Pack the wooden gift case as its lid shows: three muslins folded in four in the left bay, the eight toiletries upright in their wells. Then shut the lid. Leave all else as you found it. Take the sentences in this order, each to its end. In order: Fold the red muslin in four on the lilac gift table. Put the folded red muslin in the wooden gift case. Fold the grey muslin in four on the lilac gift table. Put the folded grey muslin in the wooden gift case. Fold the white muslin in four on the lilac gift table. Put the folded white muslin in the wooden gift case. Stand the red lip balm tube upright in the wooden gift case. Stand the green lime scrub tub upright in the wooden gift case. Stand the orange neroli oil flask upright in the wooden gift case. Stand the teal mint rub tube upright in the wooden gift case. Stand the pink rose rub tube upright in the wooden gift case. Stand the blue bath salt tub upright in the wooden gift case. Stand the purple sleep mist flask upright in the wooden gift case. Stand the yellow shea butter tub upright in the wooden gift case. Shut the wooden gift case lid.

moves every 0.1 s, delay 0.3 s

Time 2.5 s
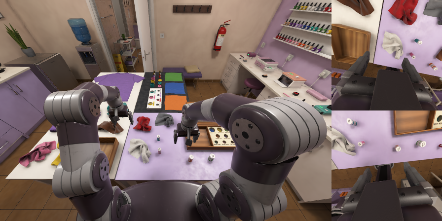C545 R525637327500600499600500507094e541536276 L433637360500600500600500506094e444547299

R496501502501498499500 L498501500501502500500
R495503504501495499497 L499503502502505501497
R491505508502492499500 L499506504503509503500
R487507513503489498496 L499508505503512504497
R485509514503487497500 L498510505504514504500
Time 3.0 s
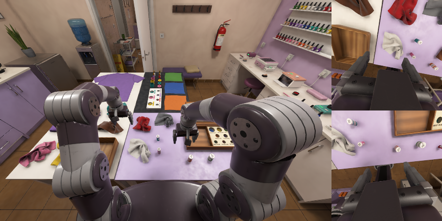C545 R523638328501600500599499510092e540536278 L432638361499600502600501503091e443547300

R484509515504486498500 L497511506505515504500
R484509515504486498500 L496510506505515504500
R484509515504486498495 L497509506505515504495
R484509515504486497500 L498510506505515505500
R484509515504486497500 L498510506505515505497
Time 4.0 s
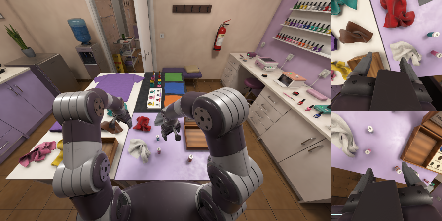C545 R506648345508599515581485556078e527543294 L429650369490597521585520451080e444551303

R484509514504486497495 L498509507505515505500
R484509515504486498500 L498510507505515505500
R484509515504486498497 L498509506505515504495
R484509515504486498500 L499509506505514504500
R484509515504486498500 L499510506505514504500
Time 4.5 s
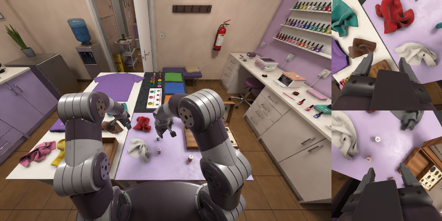C545 R497654354508597523562478575073e520549300 L428656373489594532566531432075e443553305

R485509515504486497500 L500510507505515504500
R484508515504487497495 L499509507505515504495
R483508515504487498500 L499510506504515504500
R483509515504486498500 L499509506504515505497
R484509515504486498500 L499509506505516505500
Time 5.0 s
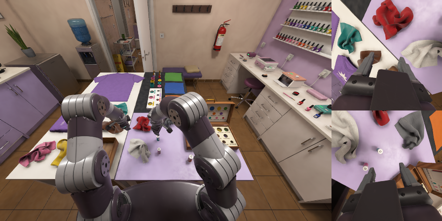C545 R486659364506595531537469587065e513556306 L427663377493590544540543419065e440557308

R485508515504486498495 L500509506505516504500
R484508515504486497500 L500510505505515504500
R484508515504486497500 L500510505505515504495
R484508514503487498500 L500510505504515504500
R485507513503488498497 L501509505504514504500
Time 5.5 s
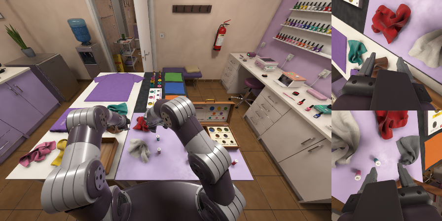C545 R477665373501592538511462592060e508563311 L426669381500585553511552416057e439570303

R489505510503491499500 L501506504504510503500
R494503506502494500500 L501503502502506502500
R498501502501497500500 L501501500501503501500
R500499501501499500500
hold
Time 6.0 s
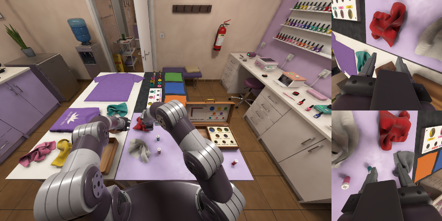C545 R471668378497591542494458591057e504570314 L426673384505582557493557418057e438581300

hold
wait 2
R502498498 L501498498
R503498498 L502498498
hold
hold
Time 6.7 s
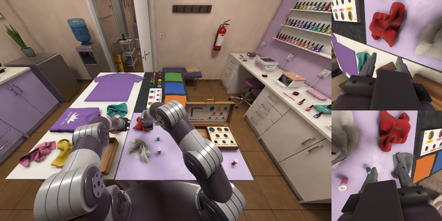C545 R470668379497591542493458590057e504570314 L425673384506582557492557418057e438581299

hold
L501502500501501500497
L501507500501501500494
L502513501502501500500
L502518503503502500495
L502522503504503500500
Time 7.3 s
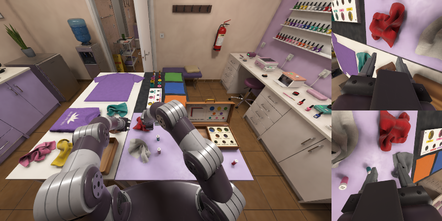C545 R471668378497591542493458590057e504570314 L426675384507582557491558419051e438583299

L502523503504502500495
L502517503503501500500
L502507501501501500500
L501501499
L501499499
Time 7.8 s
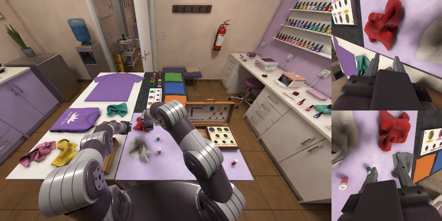C545 R471668378497591542493458590057e504570314 L426686386509578561489562422041e438597299

hold
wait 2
R501498499 L501498499
Re501501499 Le500502499
Re502504498 Le500503498
Re503506497 Le500503499
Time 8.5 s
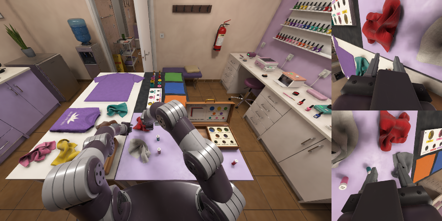C545 R471668378497591542493458590057e504569314 L426686386509578561488562422041e437597299

R501498499e504507496 Le501503499
Re504508495 Le501503498
Re504508496 Le501503499
Re503507496 Le500503499
Re503507497 L500498500e500503499
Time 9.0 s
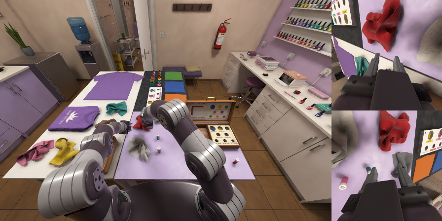C545 R471661378497591542493458590057e506566312 L427680386509578561488562423041e438592298

Re503507497 Le500503499
Re502507497 Le500503499
Re502506498 Le501502499
Re502506498 Le500502500
Re502506498 Le500502500
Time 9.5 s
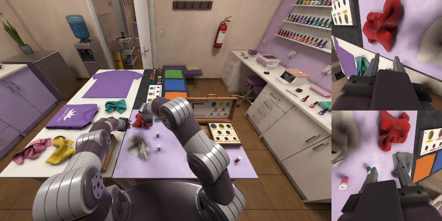C545 R471654378497591542493458590057e508562310 L426672386509578561488562423041e438587297

Re502506498 L501500499e501503499
Re502506498 Le501503499
Re502506498 Le501503499
R501500499e501506499 Le500503499
Re501505499 Le499502500
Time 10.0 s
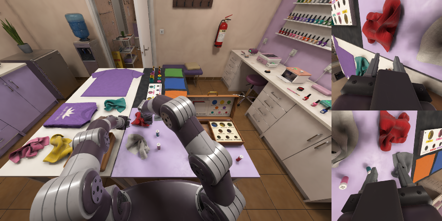C545 R471649378497591542493458590057e509560308 L426667386509578562488562423041e438583296

Re501504499 Le500502500
Re501504499 L501499499e500502500
Re501504499 Le500502500
Re501504499 Le500502500
hold
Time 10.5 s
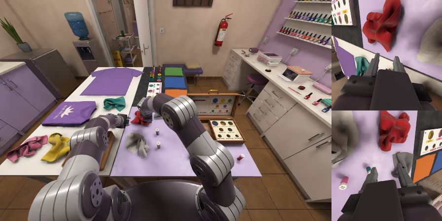C545 R470646378497591542493458590057e510559307 L426664386509578561488562423041e438581295

hold
Re500501501 Le500501501
hold
hold
L502502501501499500494
L503506502501498500500
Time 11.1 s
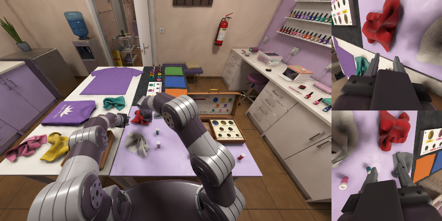C545 R471645378497591542493458590057e510559307 L426663386509578561488562422041e439580295

L504512503502496500500
L505517505503494500500
L505518506503493500500
L505517505503494500500
L504512504503495500500
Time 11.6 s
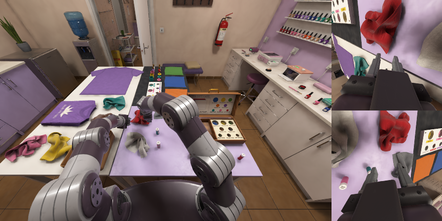C545 R471645378497591542493458590057e510559307 L428668388506577564493564424035e440584296

L502508502502497500500
hold
hold
hold
L502500501
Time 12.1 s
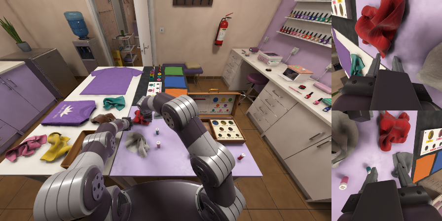C545 R471645378497591542493458590057e510559307 L429675390501574567499567426035e441591297

L502501503
L502502505
L502502507500499501500
L503501511
L503501514501500500500
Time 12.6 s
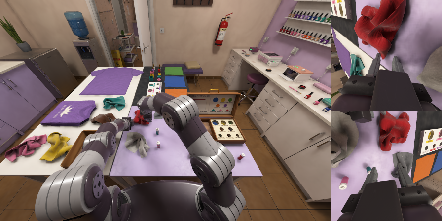C545 R470645379497591542493458590057e510559307 L429675392501574567499567426035e441591299

L502501516
L501499500500500500500
hold
hold
hold
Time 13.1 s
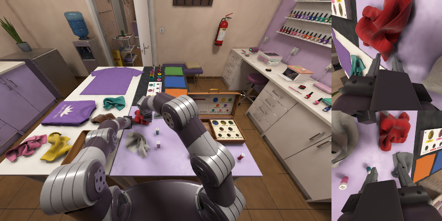C545 R470645379497591542493458590057e510559307 L430675394500575566499566425035e441590302

hold
R501499499 L501499500501500500500
L501498501
L500498501501500500500
L500497502501500500500
L501496503
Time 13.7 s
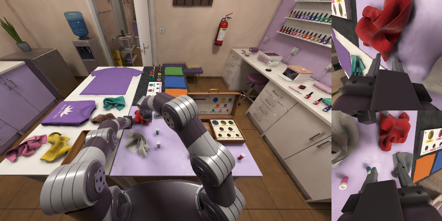C545 R471645378497591542493458590057e510559307 L430675395500575566499566425035e441591301

L501497504501500500500
L501499504
L501499505
L501499505
L501499504
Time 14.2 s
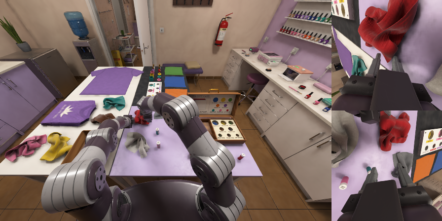C545 R471645378497591542493458590057e510559307 L430675397501574567499567426035e441591302

L501499504
L501499505
L501499505
L501498504500500500497
L501498502500500500508
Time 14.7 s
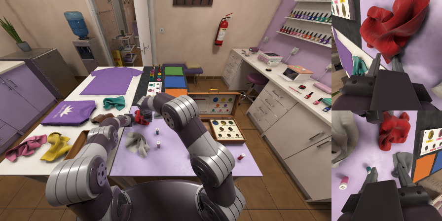C545 R471645378497591542493458590057e510559307 L430675400501574567499567426035e441592305

hold
L501499499
hold
hold
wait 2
L501499499500500500490
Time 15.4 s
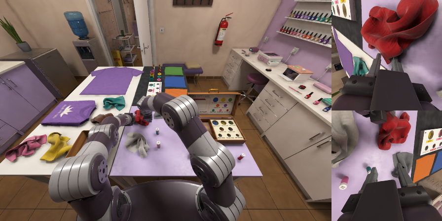C545 R471645378497591542493458590057e510559307 L430675401501574567499567426033e441591307

L501499499500500500490
L501499499500500500493
hold
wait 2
L501499499501500500491
L501500499
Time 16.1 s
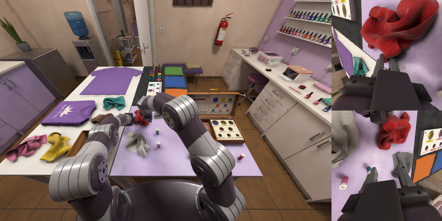C545 R471645378497591542493458590057e510559307 L430675401501574567499567426018e441591307

L500500499500500501495
L500501499
L501501499
hold
L501500499
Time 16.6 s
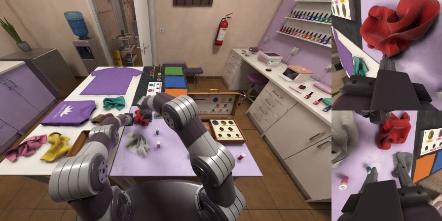C545 R471645378497591542493458590057e510559307 L430675401500574567499567426002e441592307

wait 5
L500499499
hold
hold
hold
L501495498
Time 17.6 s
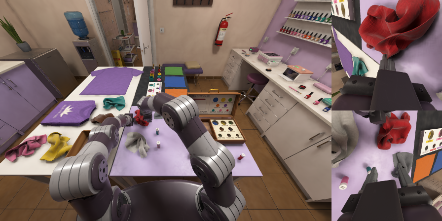C545 R471645378497591542493458590057e510559307 L430676401500574567499567426002e441593306

L501489498
L501481497
L501474496
L500471496500501499500
L500470496
L501470495
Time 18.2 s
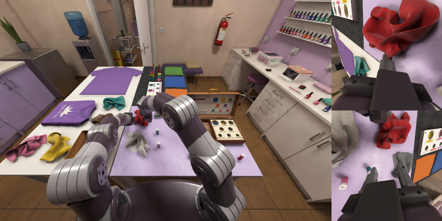C545 R471645378497591542493458590057e510559307 L430670400500574568499568426002e441586305

L501469496
L501470496
L501473496499500500500
L500479497
L500487498
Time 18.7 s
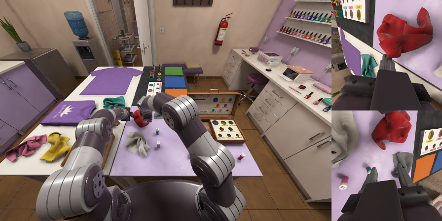C545 R471645378497591542493458590057e510559307 L430654398501574568499568426002e441573301

L501493499
L501497499
hold
hold
hold
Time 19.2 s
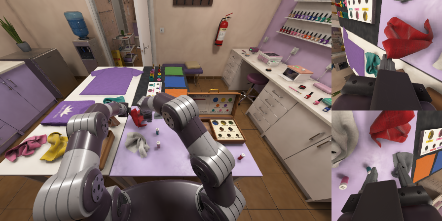C545 R471645378497591542493458590057e510559307 L430646397501574567499567426002e441568300

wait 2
R502498499500501502500 L501495499
R502497498500501503500 L502490498
R504496497499502506500 L503483497
R505495496498503508500 L503478496500499500500
R506495495498504509500 L503475496
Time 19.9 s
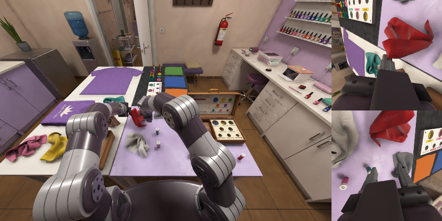C545 R471644378494591542496458591057e511558306 L430644397501574567499567426002e442567299

R506495496498504510503 L503474496500499500500
R506495496498504510500 L502474496
R506494496498504510500 L502474496500499501500
R506494496498504509500 L502474496
R506494496498504509500 L503473496500499500500
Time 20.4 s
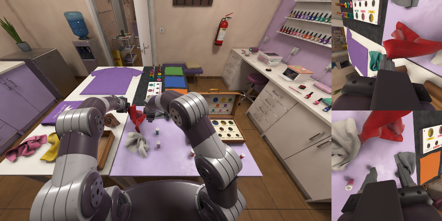C545 R473642376481590539510462592060e516554305 L431630395500574567500567426002e443558295

R505494496498503510500 L503473496
R506494496498503510500 L503474496500499500500
R506494496498504510500 L502474496
R506494496498504510503 L502474496500499500500
R506495495498504509500 L503474496500499500500
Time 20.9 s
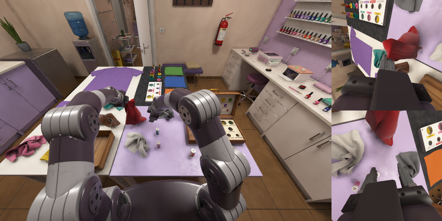C545 R476639375469587538521468592060e522551303 L432618393499574567501567426002e444552290

R505494496498504509500 L503474496500499500500
R505494496498504510500 L503474496500499500500
R505494496498504510500 L503473496500499500500
R506493496498504510500 L502473496
R506493496498503510500 L502474496500499500500
